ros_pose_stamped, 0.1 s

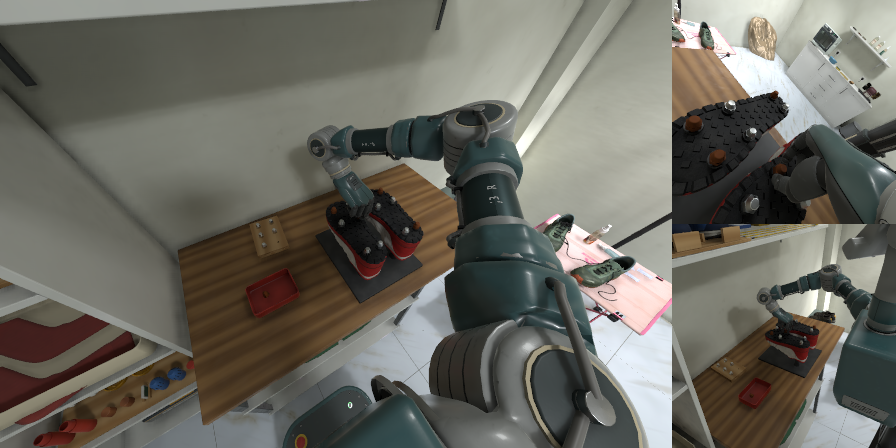R 482 -327 195, 0 0 -100, -94 -34 0, 3, tips 16 34 125, 16 60 125, 7 44 64, -10 41 57, -22 41 52. Base. Head -30 49. Camera 122 -44 677, 57 -33 -76, -50 -87 0
pose: {position: {x: 0.4821, y: -0.3272, z: 0.1946}, orientation: {x: 0.817, y: -0.576, z: -0.002, w: 0.002}}
gripper: {position: 0.0028}
thumb: {thumb_x: 0.0156, thumb_y: 0.0341, thumb_z: 0.1245}
index: {index_x: 0.0155, index_y: 0.0600, index_z: 0.1254}
middle: {middle_x: 0.0065, middle_y: 0.0438, middle_z: 0.0644}
ring: {ring_x: -0.0097, ring_y: 0.0409, ring_z: 0.0574}
little: {little_x: -0.0216, little_y: 0.0408, little_z: 0.0519}
base: {forward: 0.0000, left: 0.0000, turn_left: 0.000}
head: {pan: -0.525, tilt: 0.855}

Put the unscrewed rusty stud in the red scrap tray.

pose: {position: {x: 0.4810, y: -0.3280, z: 0.1959}, orientation: {x: 0.936, y: -0.353, z: -0.002, w: 0.002}}
gripper: {position: 0.0000}
thumb: {thumb_x: 0.0163, thumb_y: 0.0520, thumb_z: 0.1186}
index: {index_x: 0.0177, index_y: 0.0441, index_z: 0.1195}
middle: {middle_x: 0.0065, middle_y: 0.0437, middle_z: 0.0631}
ring: {ring_x: -0.0098, ring_y: 0.0412, ring_z: 0.0564}
little: {little_x: -0.0214, little_y: 0.0411, little_z: 0.0509}
base: {forward: 0.0000, left: -0.0001, turn_left: 0.000}
